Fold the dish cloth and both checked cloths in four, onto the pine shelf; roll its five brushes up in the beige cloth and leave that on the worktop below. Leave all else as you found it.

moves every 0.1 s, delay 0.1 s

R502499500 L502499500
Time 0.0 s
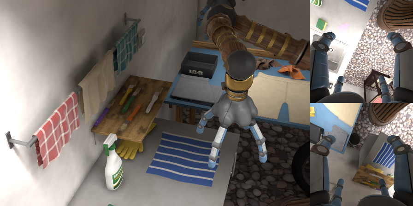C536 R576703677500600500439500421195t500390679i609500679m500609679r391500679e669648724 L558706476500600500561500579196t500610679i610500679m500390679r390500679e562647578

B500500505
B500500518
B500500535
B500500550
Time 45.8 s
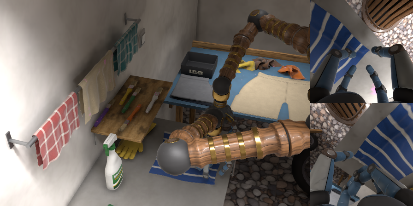C536 R573808604500600500405500532074t500453679i473500610m500547679r514500640e626696683 L556808546500600500595500468072t500555679i535500679m500463678r465500678e516702457

Li487500494m500490501r492500501
Li487500494m500490501
Li488500493m500491500
Li488500492m500494500
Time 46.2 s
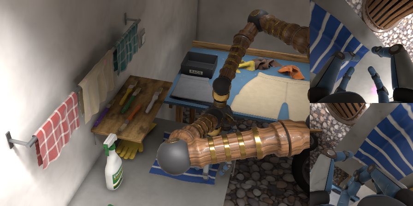C536 R573808604500600500405500532074t500453679i473500610m500547679r515500640e626696683 L556808546500600500595500468083t500555679i521500674m500453678r455500678e516702457

Li488500492
Li489500492
Li489500491
Li490500491
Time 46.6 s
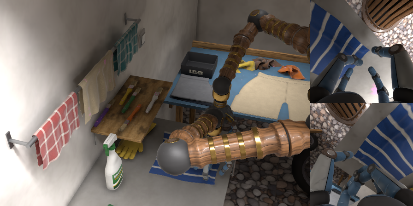C536 R573808604500600500405500532074t500453679i473500610m500547679r515500640e626696683 L556808546500600500595500468090t500555679i507500666m500446679r453500679e516702457

Li490500490
Li490500490
Li491500490r506500501
Li491500489
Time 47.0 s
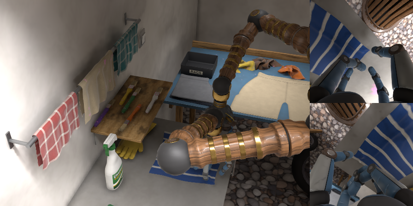C536 R573808604500600500405500532074t500453679i473500610m500547679r515500640e626696683 L556808546500600500595500468090t500555679i493500653m500446679r453500679e516702457

Li492500489r513500495
Li492500489r513500495
Li493500489r513500495
Li493500489r513500494
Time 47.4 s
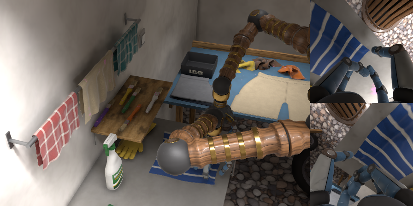C536 R573808604500600500405500532074t500453679i473500610m500547679r515500640e626696683 L556808546500600500595500468090t500555679i483500640m500446679r465500676e516702457

Li494500489r512500494
Li494500488r512500493
Li496500490r512500493
Li498500492r511500493
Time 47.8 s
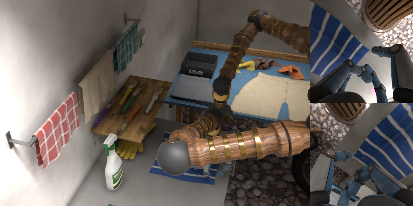C536 R573808604500600500405500532074t500453679i473500610m500547679r515500640e626696683 L556808546500600500595500468090t500555679i475500627m500446679r479500669e516702457

Li499500494r511500492
Li500500495r511500492
Li500500495r510500491
Lt500488500i501500495m500507501r510500491
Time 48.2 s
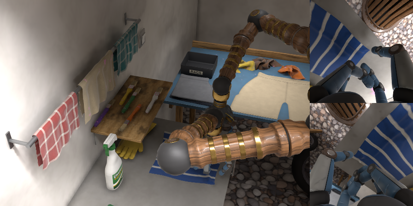C536 R573808604500600500405500532074t500453679i473500610m500547679r515500640e626696683 L556808546500600500595500468090t500555679i473500619m500446679r492500660e516702457

Lt500488501m500506502r509500491
Lt500488501m500506502r509500491
Lt500491500m500508500r508500490
Lm500510499r508500490
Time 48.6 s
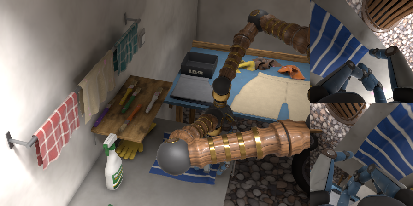C536 R573808604500600500405500532074t500453679i473500610m500547679r515500640e626696683 L556808546500600500595500468073t500543679i474500614m500451680r503500650e516702457

Lm500510498r508500490
Lm500507499r507500490
Lr507500490
Lr507500489
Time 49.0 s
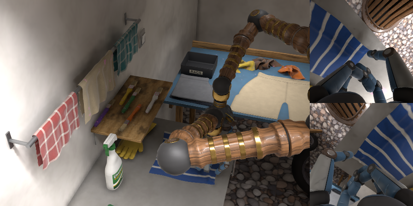C536 R573808604500600500405500532074t500453679i473500610m500547679r515500640e626696683 L556808546500600500595500468057t500537679i473500611m500461679r509500643e516702457

Lr507500489
hold
Lt500498499
Lt500496497r506500489
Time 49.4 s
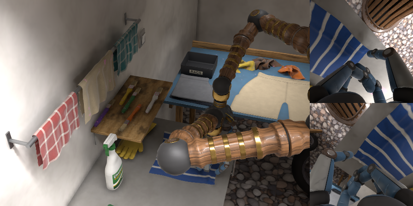C536 R573808604500600500405500532074t500453679i473500610m500547679r515500640e626696683 L556808546500600500595500468055t500537679i473500611m500462679r512500640e516702457

Rt500510500m500492500 Lt500496497
Lt500497497r506500489
Rm500492500 Lt500498499
Rm500495500
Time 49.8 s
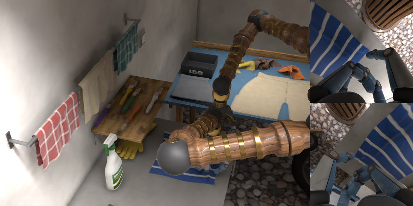C536 R573808604500600500405500532060t500461679i473500610m500541679r515500640e626696683 L556808546500600500595500468051t500533675i473500610m500463679r512500640e516702457

hold
hold
Rt500502499
Rt500504498
Rt500504497
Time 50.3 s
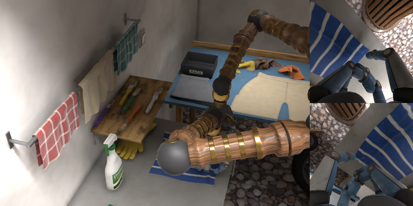C536 R573808604500600500405500532055t500463679i473500610m500537679r515500640e626696683 L556808546500600500595500468050t500532675i473500610m500463679r512500640e516702457

Rt500503497
hold
Rt500501499
hold
R501501499 L501501499
R499508501 L499508500
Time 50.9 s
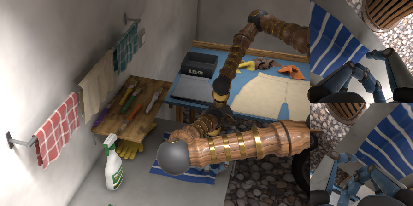C536 R573808604500600500405500532050t500468675i473500610m500537679r515500640e626696683 L556808546500600500595500468050t500532675i473500610m500463679r512500640e516702457

R497515503 L498516500
R495519504 L497519501
R495520504 L497519501e502510503
R496519504 L496519501e502510503
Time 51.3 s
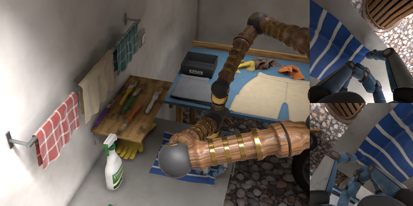C536 R572812605500600500405500532050t500468675i473500610m500537679r515500640e626700683 L556813547500600500595500468050t500532675i473500610m500463679r512500640e516706458

R497517504 L497518500e502510502
R499510501 L499511500501500501500
hold
hold
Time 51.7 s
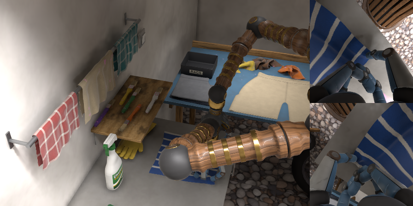C536 R569821607500600500405500532050t500468675i473500610m500537679r515500640e626705682 L554821548500600500595500468050t500532675i473500610m500463679r512500640e517710459

R500499499
hold
R501500499 L500501499
R501501499
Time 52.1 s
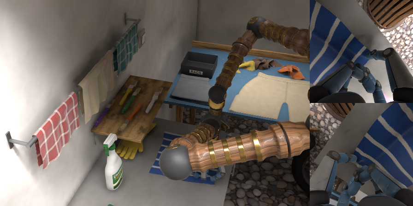C536 R569821607500600500405500532050t500468675i473500610m500537679r515500640e626705682 L554821548500600500595501468050t500532675i473500610m500463679r512500640e517710459

R501502499 L501501499
R501502498 L501501499
R501502498 L501502498
R501502499 L501502498
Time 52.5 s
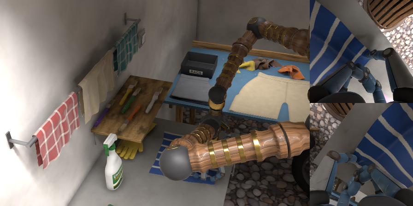C536 R569822607500600500405500532049t500468675i473500610m500537679r515500640e626705682 L554822548500600500595501468050t500532675i473500610m500463679r512500640e517711459

L501502499
L501502499
hold
L501502498
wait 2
R501502499
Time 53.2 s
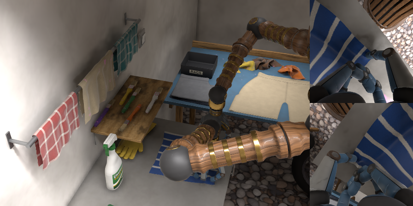C536 R569822607499600500405499532048t500468675i473500610m500536678r515500640e626705681 L554822548499600501595501468049t500532675i473500610m500464678r512500640e517711459

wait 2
Lt500492502m500506501
Lt500495504
Lt500495504m500506501
Lt500495503m500506500
L500503499t500493502m500506500
